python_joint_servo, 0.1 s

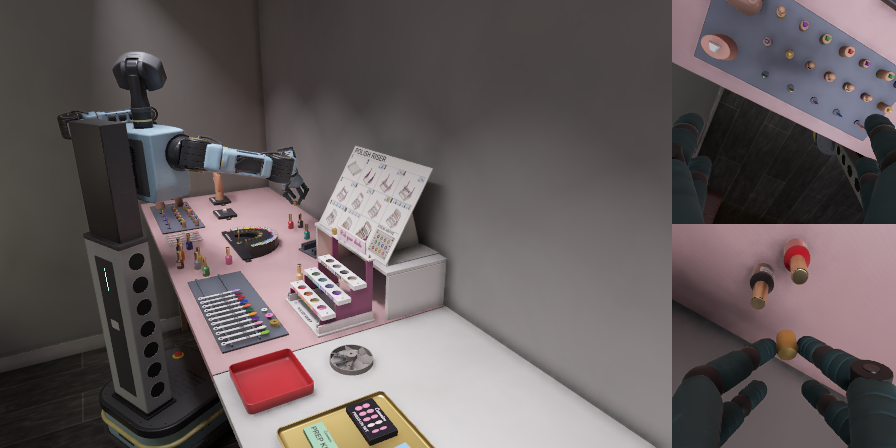R joints 72 37 -79 80 -115 68 119, 623 -175 880, 37 10 -93, -27 96 0, 13, tips 17 -12 133, 19 17 134, -19 22 131, -19 -21 131. L joints 44 101 -36 119 -79 94 -68, 357 422 1016, 0 0 -100, 0 -100 0, 112, tips 19 66 131, 19 -66 131, -19 -66 131, -19 66 131. Torso joints 682. Base. Camera -874 -1451 1458, 77 55 -33, 58 -82 -1
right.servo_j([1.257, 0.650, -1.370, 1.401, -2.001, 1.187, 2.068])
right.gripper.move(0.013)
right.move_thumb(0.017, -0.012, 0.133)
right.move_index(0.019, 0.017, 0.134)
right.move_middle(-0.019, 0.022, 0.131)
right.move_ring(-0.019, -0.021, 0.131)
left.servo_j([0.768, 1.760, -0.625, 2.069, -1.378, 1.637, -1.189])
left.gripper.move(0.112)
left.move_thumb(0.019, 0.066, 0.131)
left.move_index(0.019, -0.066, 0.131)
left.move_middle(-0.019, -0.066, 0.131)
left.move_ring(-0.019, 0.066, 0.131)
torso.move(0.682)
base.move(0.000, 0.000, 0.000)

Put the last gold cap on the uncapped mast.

right.servo_j([1.343, 0.804, -1.346, 1.645, -1.981, 1.346, 2.295])
right.gripper.move(0.000)
right.move_thumb(0.017, -0.011, 0.132)
right.move_index(0.019, 0.014, 0.132)
right.move_middle(-0.019, 0.021, 0.131)
left.servo_j([0.769, 1.762, -0.626, 2.071, -1.377, 1.636, -1.188])
